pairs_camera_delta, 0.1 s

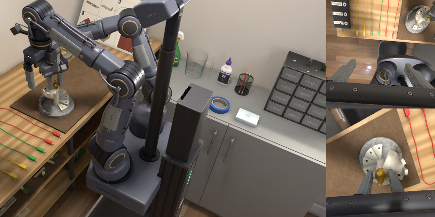R -465 -102 1511, -14 74 66, -71 39 -59, 34. L -390 -107 1154, -14 74 66, 43 -55 71, 110. Base. Camera 1983, 14 -74 -66

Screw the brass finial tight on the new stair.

R: position x=+0 y=+0 z=+0 rotation rx=+3.5 ry=-20.1 rz=-17.7 | L: position x=+0 y=+0 z=+0 rotation rx=+0.0 ry=+0.0 rz=+0.0
